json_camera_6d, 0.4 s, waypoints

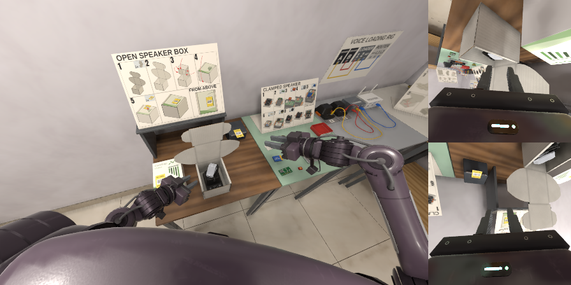R 225 -6 566, -57 -16 81, -74 53 -41, 30. L -99 165 615, 49 -12 86, -80 -46 39, 30. Base. Head 10 52. Camera 745, 0 -61 -79
{"right": {"position": [0.225, -0.006, 0.566], "rotation": [0.362, 0.829, 0.425, -0.737, 0.534, -0.413], "gripper": 0.030}, "left": {"position": [-0.099, 0.165, 0.615], "rotation": [-0.350, 0.880, 0.321, -0.800, -0.459, 0.387], "gripper": 0.030}, "base": [0.000, 0.000, 0.000], "head": [0.166, 0.907]}

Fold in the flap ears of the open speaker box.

{"right": {"position": [0.223, -0.007, 0.567], "rotation": [0.359, 0.832, 0.423, -0.743, 0.529, -0.410], "gripper": 0.030}, "left": {"position": [-0.101, 0.164, 0.616], "rotation": [-0.349, 0.880, 0.322, -0.800, -0.459, 0.387], "gripper": 0.030}, "base": [-0.003, -0.009, 0.031], "head": [0.165, 0.907]}
